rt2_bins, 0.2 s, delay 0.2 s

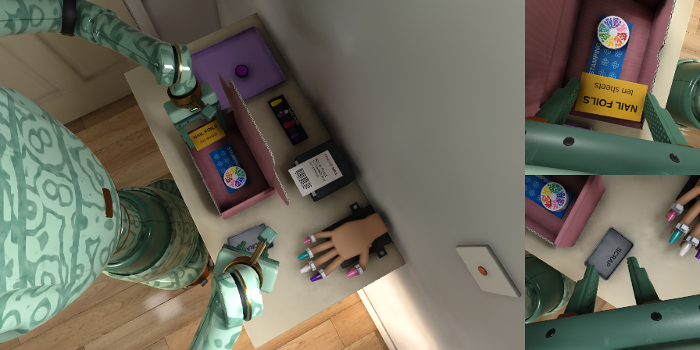R 407 -153 164, 16 29 -94, 86 -51 -1, 37. L 354 144 118, 10 -38 -92, -96 -29 1, 79. Base. Camera 430 -154 897, 4 21 -98, 98 -22 0

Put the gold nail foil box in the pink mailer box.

0 128 128 128 128 128 128 169 130 124 127 128 128 127 81 128 128 128
